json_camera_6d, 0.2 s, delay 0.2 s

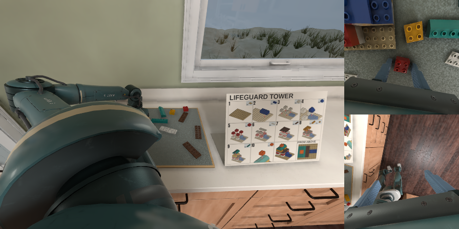R 445 101 -79, 0 80 60, 54 51 -67, 110. L -177 70 687, -1 80 60, 96 17 -22, 48. Base. Head 57 37. Camera 498, 0 -80 -60
{"right": {"position": [0.445, 0.101, -0.079], "rotation": [0.841, -0.327, 0.431, 0.541, 0.508, -0.671], "gripper": 0.110}, "left": {"position": [-0.177, 0.070, 0.687], "rotation": [0.282, -0.577, 0.767, 0.959, 0.175, -0.222], "gripper": 0.048}, "base": [0.000, 0.000, 0.000], "head": [0.999, 0.648]}

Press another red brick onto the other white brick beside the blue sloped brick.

{"right": {"position": [0.445, 0.101, -0.079], "rotation": [0.841, -0.327, 0.431, 0.541, 0.508, -0.671], "gripper": 0.110}, "left": {"position": [-0.177, 0.070, 0.687], "rotation": [0.282, -0.577, 0.766, 0.959, 0.174, -0.222], "gripper": 0.000}, "base": [0.000, 0.000, 0.000], "head": [0.999, 0.648]}
